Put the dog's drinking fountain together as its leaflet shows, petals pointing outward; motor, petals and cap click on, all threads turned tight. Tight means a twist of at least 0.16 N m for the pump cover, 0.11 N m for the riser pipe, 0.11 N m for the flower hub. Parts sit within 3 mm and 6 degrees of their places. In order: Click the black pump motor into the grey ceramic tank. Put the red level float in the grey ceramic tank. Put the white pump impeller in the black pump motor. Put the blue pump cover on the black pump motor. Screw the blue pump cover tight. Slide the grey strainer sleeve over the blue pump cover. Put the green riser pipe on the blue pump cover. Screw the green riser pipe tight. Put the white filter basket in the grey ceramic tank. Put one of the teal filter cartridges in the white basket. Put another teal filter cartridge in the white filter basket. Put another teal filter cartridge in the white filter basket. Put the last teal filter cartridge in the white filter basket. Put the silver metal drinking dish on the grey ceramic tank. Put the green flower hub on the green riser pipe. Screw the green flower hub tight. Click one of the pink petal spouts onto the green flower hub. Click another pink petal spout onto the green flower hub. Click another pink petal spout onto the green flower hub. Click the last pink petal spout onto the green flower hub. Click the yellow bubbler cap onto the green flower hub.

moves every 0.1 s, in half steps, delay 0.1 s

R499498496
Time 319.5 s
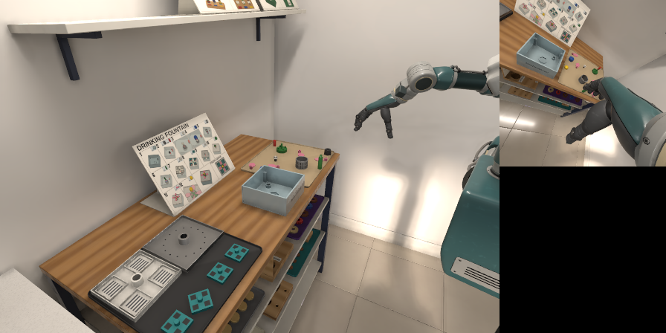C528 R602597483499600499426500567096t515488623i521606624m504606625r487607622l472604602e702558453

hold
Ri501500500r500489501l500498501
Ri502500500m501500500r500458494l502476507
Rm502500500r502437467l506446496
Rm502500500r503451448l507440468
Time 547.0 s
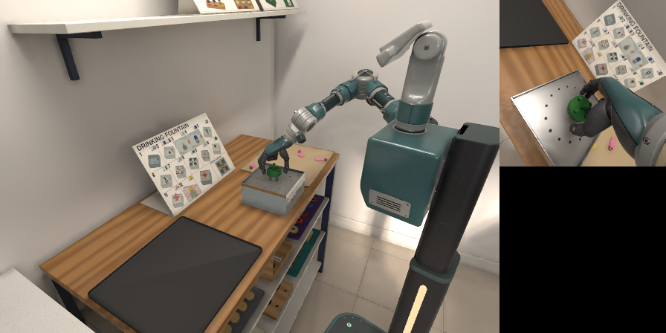C528 R517637490500600500400500498067t515506624i524588626m506588626r491540563l478540558e608567535

R500498500498430500500
R498500500498432500500r500500502e507556513
R500502498500428500500e497592515
R501502498500418500500e479594507
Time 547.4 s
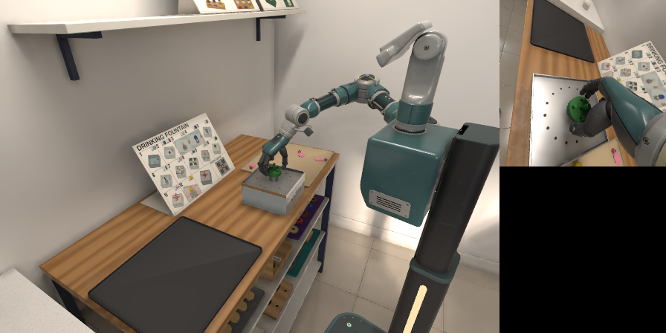C528 R517636490500600500414500450067t515506624i524588626m506588626r491540565l478539559e611572537

R500500500500410500500
R500500498500402500500
R499500496500400500500t500504500i500497500m500497500
R499500496500398500500t500506500i500492500m500491500e418518472
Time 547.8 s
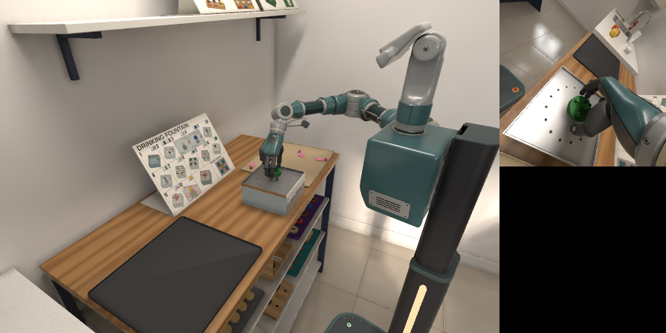C528 R517636491500600500464500407066t515507624i524587626m506588626r491540566l478539559e603587537

R499498496500408500500i500491500m500495500
R499498496502442500500t500505500i500495500m500495500
Rt499500500i499500500m500499499
Rt500507500i499498500m500496499r499500499
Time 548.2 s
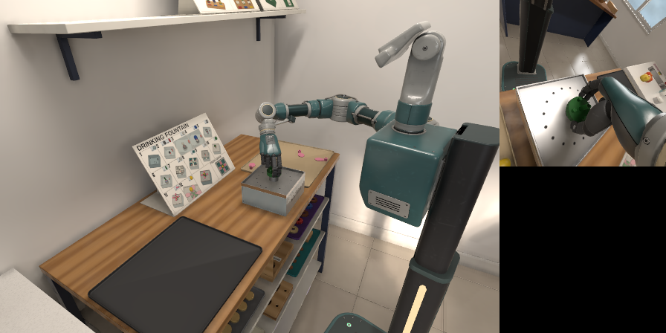C528 R517636491500600499514499401055t516511624i524580626m506581626r491540566l478539559e589590532

R501502498502510500500t500513499i499494499m500494499r500500497l501500497
R500502498502550500500t501517498i500492499m500492498r500500497e539494518
R501502498502592500500r500500497
R503500497500610500500t501517498i500492499m500491498r500500497l501501498
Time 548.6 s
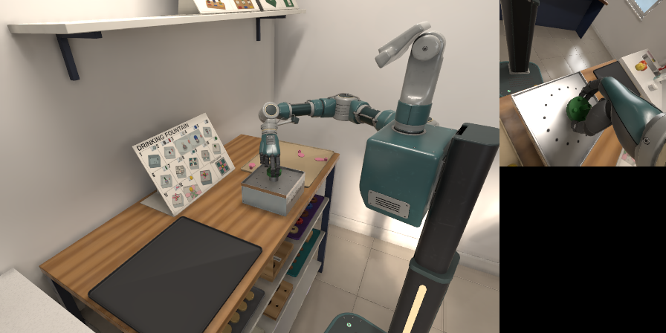C528 R517636491500600500501500400052t515513624i524579625m506580625r490540563l479539557e592590533

R501500498499610502500m500491499r500500497l501501498e584474524
R501500496499598502500r500500497l500500498e565448514
R501500496500584502500t503516498r500500497l500500498
R501500496500578502500
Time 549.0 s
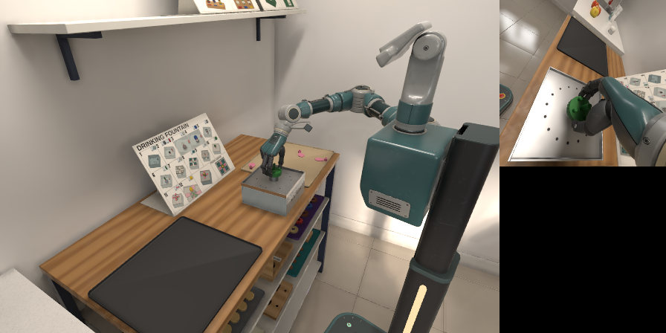C528 R517636491500600500426500432051t514514624i524579625m506581626r490540560l479540554e608583538

R501500496500576502500r500501498l500501498
R503502495500574500500e501484498
R503502495500574500500
R501502496500582500500t503515498i498491499r499501499l500501499
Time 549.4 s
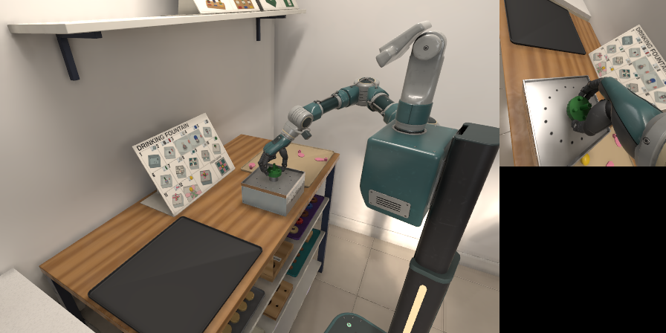C528 R517637490500600500402500481051t515514624i524580625m506581626r491541557l479541552e612575538

R501500496500588500500
R499500494502596500500
R499502496502606500500i499490499r500502499
R499502496502612501500e401496463
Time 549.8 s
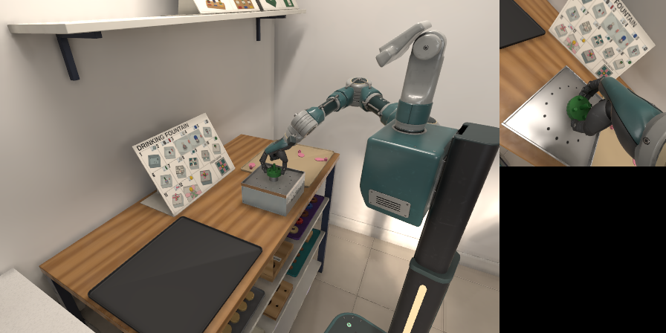C528 R517637491501600499411501545051t516514624i524580625m506580626r490542556l478542551e603575536

R499502496502612500500
R499502496504612499500e399490445
R499502496503614497500e406454433
R499500496504586499500e433442440
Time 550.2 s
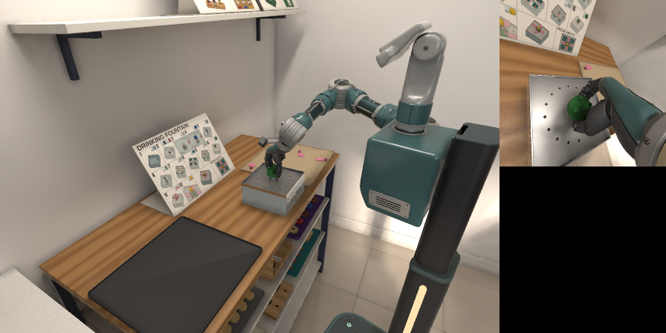C528 R517637491499600498471501596050t513514624i524579625m507580626r490543556l478542551e583574527

R501498498504542499500
Rt504512499i498494499
R508496498t504510499m499492498
Rt504509499i498496499m499493498
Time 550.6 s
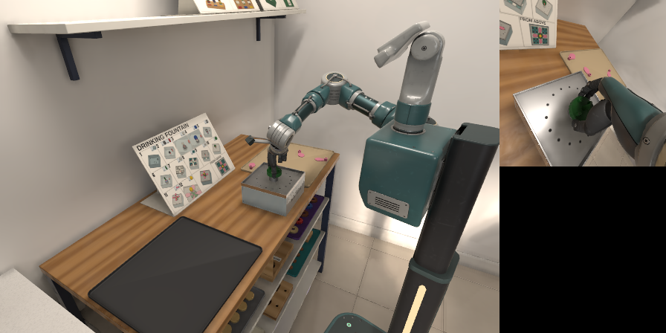C528 R516638491499600500499500600049t514515624i525577625m507580626r490543556l478542551e575567520

R505496497500504498500t502504500i499498500m499497500
R505494497500508500500t499500500i500499500m500500501
R505494497502510500500t499499500i500501500m500501500
Rt500499500m500501500
